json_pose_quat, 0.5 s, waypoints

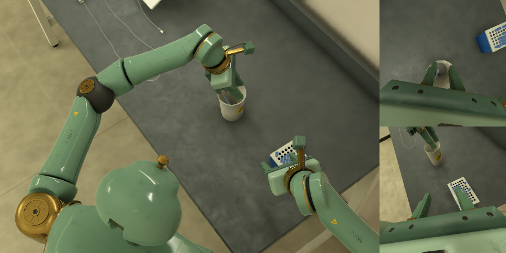R 449 -196 171, 52 47 -71, 66 -75 0, 60. L 639 -23 119, 13 -37 -92, -94 -33 0, 30. Camera -81 -293 1311, 42 25 -87, 39 -92 -8
{"right": {"position": [0.449, -0.196, 0.171], "rotation": [0.136, -0.866, -0.328, -0.352], "gripper": 0.060}, "left": {"position": [0.639, -0.023, 0.119], "rotation": [0.116, 0.800, -0.566, 0.164], "gripper": 0.030}}

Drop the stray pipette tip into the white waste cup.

{"left": {"position": [0.608, -0.002, 0.160], "rotation": [0.139, 0.809, -0.526, 0.224], "gripper": 0.110}}
